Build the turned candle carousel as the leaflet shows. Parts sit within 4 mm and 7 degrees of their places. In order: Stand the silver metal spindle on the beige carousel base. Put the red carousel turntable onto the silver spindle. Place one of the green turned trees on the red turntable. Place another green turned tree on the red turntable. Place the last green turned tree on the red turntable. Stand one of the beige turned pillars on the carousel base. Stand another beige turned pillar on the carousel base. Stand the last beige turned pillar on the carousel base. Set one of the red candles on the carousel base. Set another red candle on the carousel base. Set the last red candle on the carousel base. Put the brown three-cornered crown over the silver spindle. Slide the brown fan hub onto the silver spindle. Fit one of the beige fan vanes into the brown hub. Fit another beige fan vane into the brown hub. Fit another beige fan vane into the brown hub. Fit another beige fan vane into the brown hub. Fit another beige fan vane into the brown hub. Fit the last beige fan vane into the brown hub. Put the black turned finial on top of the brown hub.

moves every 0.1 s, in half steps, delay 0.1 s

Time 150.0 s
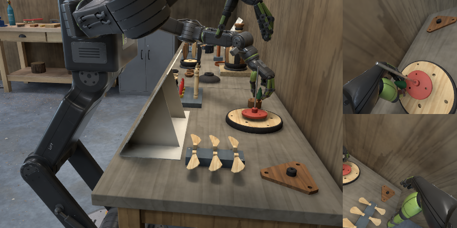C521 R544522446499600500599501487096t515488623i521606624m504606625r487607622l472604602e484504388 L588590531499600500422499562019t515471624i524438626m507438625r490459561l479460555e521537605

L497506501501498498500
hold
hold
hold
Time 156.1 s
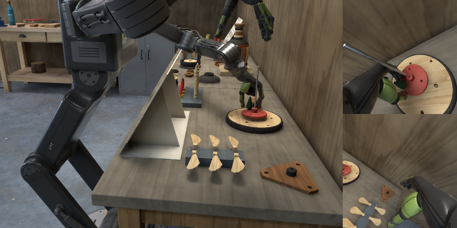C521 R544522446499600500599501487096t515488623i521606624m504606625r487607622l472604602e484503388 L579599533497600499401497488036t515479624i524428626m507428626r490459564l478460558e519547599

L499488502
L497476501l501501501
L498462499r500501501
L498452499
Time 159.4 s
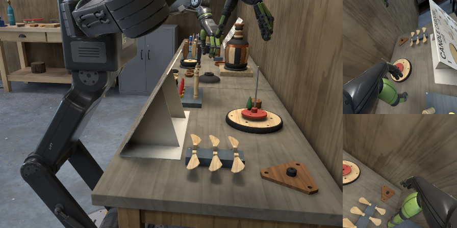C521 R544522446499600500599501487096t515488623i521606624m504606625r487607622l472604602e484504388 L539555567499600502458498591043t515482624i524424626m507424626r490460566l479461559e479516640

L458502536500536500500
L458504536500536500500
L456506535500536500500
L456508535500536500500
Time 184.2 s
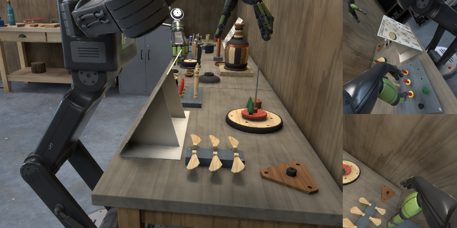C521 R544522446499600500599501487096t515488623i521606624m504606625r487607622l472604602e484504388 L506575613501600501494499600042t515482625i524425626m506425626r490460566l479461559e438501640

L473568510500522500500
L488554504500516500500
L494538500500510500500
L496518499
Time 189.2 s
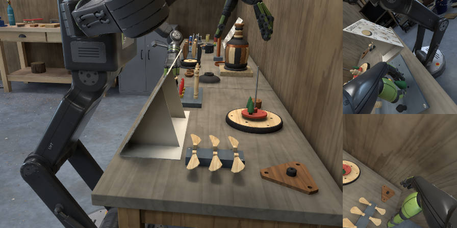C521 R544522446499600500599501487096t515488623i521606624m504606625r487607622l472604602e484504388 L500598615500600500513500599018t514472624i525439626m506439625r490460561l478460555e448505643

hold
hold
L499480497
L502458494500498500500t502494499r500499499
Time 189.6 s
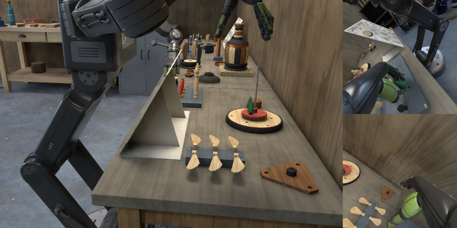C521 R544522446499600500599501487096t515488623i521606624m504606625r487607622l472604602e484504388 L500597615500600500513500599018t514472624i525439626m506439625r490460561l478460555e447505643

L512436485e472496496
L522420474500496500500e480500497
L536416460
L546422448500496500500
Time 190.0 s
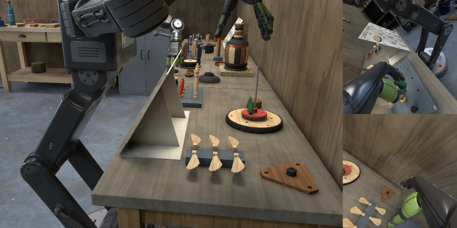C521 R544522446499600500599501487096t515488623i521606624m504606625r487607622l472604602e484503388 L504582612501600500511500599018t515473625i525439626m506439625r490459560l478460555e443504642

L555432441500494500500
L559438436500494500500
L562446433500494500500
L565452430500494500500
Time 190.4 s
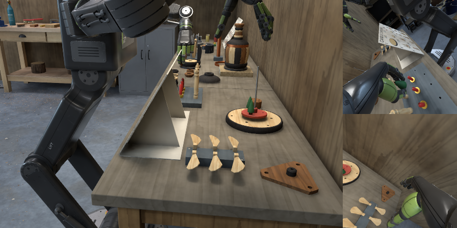C521 R544522446499600500599501487096t515488623i521606624m504606625r487607622l472604602e484503388 L516568599500600501507499600018t515472625i525439626m506439625r490459560l478460555e450506643

L568456428500494500500
L568458427500494500500
L568462427500494500500
L569468425500494500500
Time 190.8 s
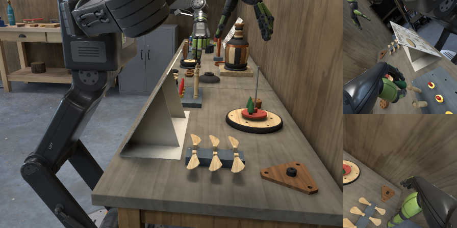C521 R544522446499600500599501487096t515488623i521606624m504606625r487607622l472604602e484503388 L532559583500600501503499600018t515472625i525439626m506439625r490459560l478460555e468511643

L569470425500492500500
L570472423499492497500
L569474425499494497500
L569476425501494498500
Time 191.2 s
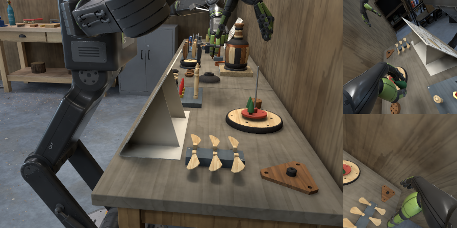C521 R544522446499600500599501487096t515488623i521606624m504606625r487607622l472604602e484503388 L547553567499600500497500600018t515472625i525439626m506439625r490459560l478460555e489516637

L572480423500494500500e588502442
L572482423500494500500e584494436
L572484423501494498500e577496432
L572486423501494498500e573492426
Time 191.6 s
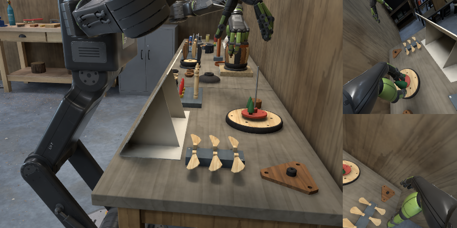C521 R544522446499600500599501487096t515488623i521606624m504606625r487607622l472604602e484503388 L564549551498600501493499600018t515472625i525439626m506439625r490459560l478460555e508517624

L572488423499494497500
L573492424499494497500
L571496425501496498500
L568504428501496498500
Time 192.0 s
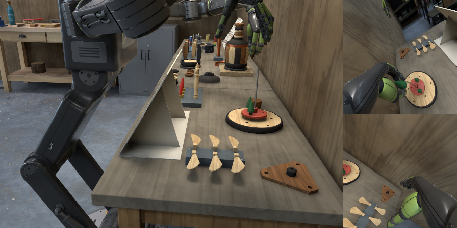C521 R544522446499600500599501487096t515488623i521606624m504606625r487607622l472604602e484503388 L580547534499600500489499599018t515472625i525439626m506439625r490459560l478460555e523515607

L553532445
L535564466
L515590486
L504602499e498542495
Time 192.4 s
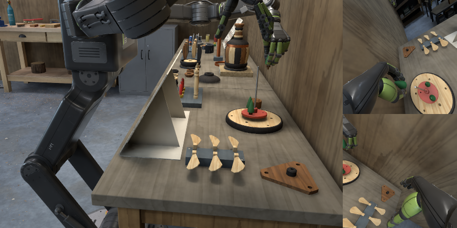C521 R544522445499600500599501487096t515488623i521606624m504606625r487607622l472604602e484503388 L591557523499600501487499599018t515472625i525439626m506439625r490459560l478460555e531518591

L499606504
L498602506
L497594503500498500500
L497578501
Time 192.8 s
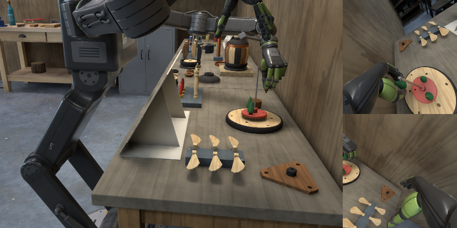C521 R544522446499600500599501487096t515488623i521606624m504606625r487607622l472604602e484503388 L591580523499600501487499599018t515472625i525439626m506439625r490459560l478460555e530528590

L497556501
L497540501
L497520501
hold
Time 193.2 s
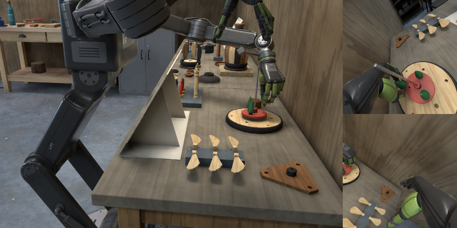C521 R544522446499600500599501487096t515488623i521606624m504606625r487607622l472604602e484503388 L591592523499600501487499599018t515472625i525439626m506439625r490459560l478460555e529535588

L497498501
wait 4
L497498503
hold
hold
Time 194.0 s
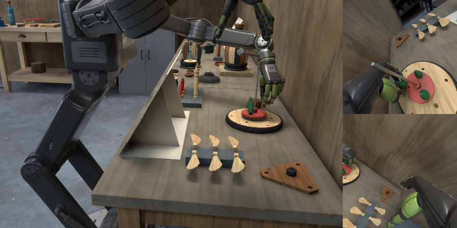C521 R544522446499600500599501487096t515488623i521606624m504606625r487607622l472604602e484503388 L591592523499600501487499599018t515472625i525439626m506439625r490459560l478460555e529535588

hold
hold
Li498505498m501500500
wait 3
L497504501
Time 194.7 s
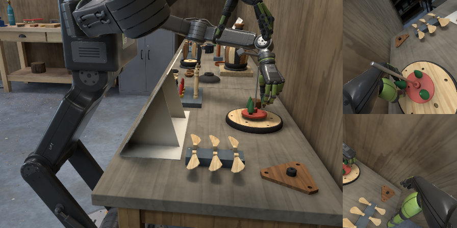C521 R544522446499600500599501487096t515488623i521606624m504606625r487607622l472604602e484503388 L591592523499600501487499599019t515473625i524439626m507438625r490459560l478460555e529535589

L498510499
L496512499501500503500
L498508499
L497508501
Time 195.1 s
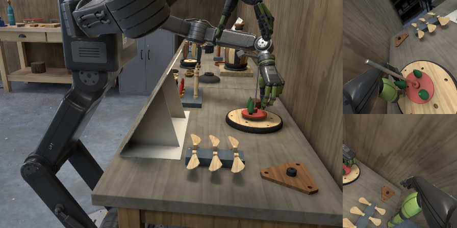C521 R544522446499600500599501487096t515488623i521606624m504606625r487607622l472604602e484503388 L591594523498600501487499599019t515473625i524439626m507438625r490459560l478460555e529536587

L497508501
L497508501
L497506501
L497506501
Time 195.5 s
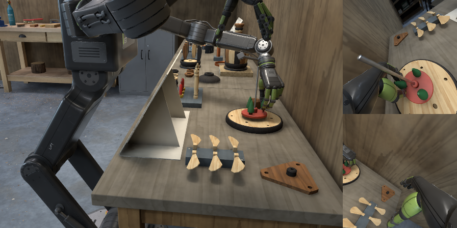C521 R544522446499600500599501487096t515488623i521606624m504606625r487607622l472604602e484503388 L591596523498600501487498599019t515473625i524439626m507438625r490459560l478460555e529537587

L497506501
L497504501
hold
hold
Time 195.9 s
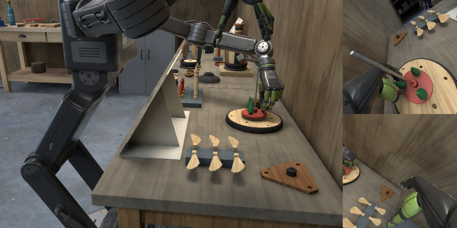C521 R544522446499600500599501487096t515488623i521606624m504606625r487607622l472604602e484503388 L591598523498600501487498599019t515473625i524439626m507438625r490459560l478460555e529538586

L498502499
L498506499
L497504501
hold
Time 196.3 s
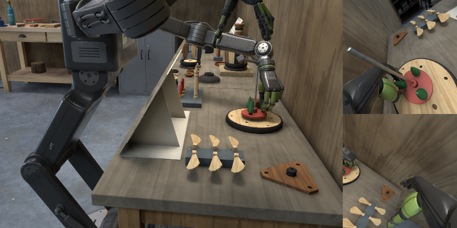C521 R544522446499600500599501487096t515488623i521606624m504606625r487607622l472604602e484503388 L591599523498600501487498599019t515473625i524439626m507438625r490459560l478460555e529538586

hold
Lm499502499
L499498504500496500500
L499498508500488500500
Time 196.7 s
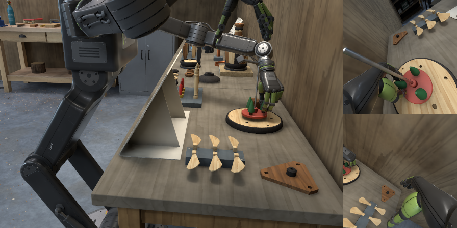C521 R544522446499600500599501487096t515488623i521606624m504606625r487607622l472604602e484503388 L591599523498600501487498599019t515473625i524439626m507439625r490459560l478460555e529539586

L499498515500480500500e493492525
L497496520500472500500
L496496524500466500500
L492498523498464499500
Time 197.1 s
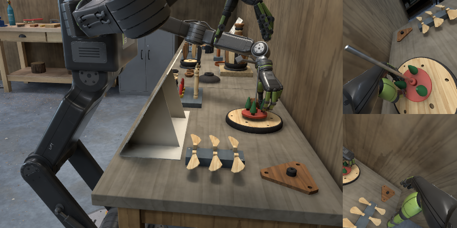C521 R544522445499600500599501487096t515488623i521606624m504606625r487607622l472604602e484503388 L591599526497600501473498596019t515473625i524439626m506439625r490459560l478460555e527537591

L490498522500464500500
L489498519500466500500
L488498515501470498500
L489500513500476500500
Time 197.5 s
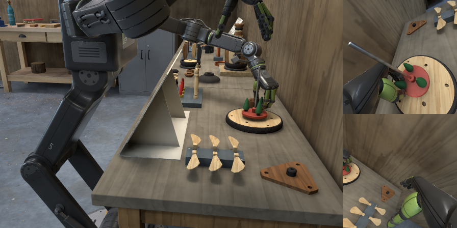C521 R544522446499600500599501487096t515488623i521606624m504606625r487607622l472604602e484503388 L590599530497600500448499586019t515473625i524439626m506439625r490459560l478460555e524536600

L491498507500484500500
hold
hold
Lt500494499i500504499m500501500
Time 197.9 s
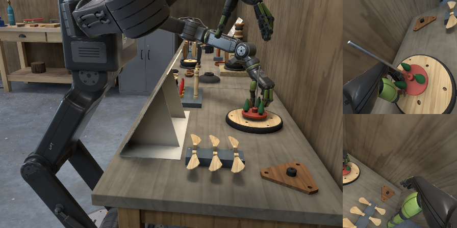C521 R544522446499600500599501487096t515488623i521606624m504606625r487607622l472604602e484503388 L588599532498600500438499579019t515473625i524439626m506439625r490459560l478460555e522535604

hold
R497498501 L500496500
L501496498
L501498498
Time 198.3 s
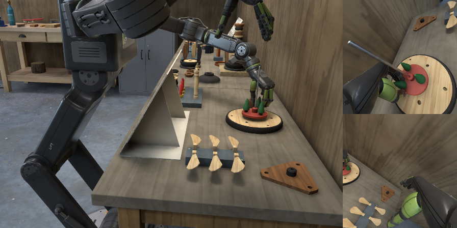C521 R544522446499600500599501487096t515488623i521606624m504606625r487607622l472604602e484503388 L588599532498600500438499579019t515472625i525439626m506439625r490459560l478460555e522535604

hold
hold
hold
Lt500497500i499502500m500501500
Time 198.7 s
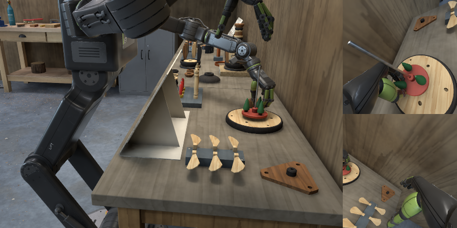C521 R544522446499600500599501487096t515488623i521606624m504606625r487607622l472604602e484503388 L589599531498600500438499579019t515472625i525439626m506439625r490459560l478460555e522535603

Lt501500500i500501500m500501500
Lt500502500i500498500m500498500
Lt500504500i500496500m500495500
Lt500509499i500488499m500489500r500500501l500500501
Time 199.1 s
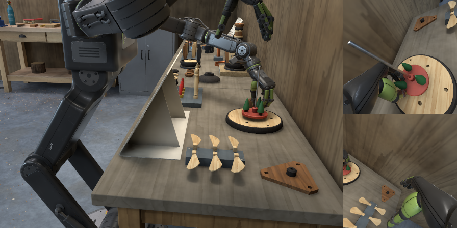C521 R544522446499600500599501487096t515488623i521606624m504606625r487607622l472604602e484503388 L589599531498600500438499579020t515474625i525438626m506439625r490459560l478460555e522535603

Lt500506499i499490499r500501503l500501502
Lt500502500r500501504l501501503
Lt500499500i499499500r500501503
L498492499r500500502l500500502
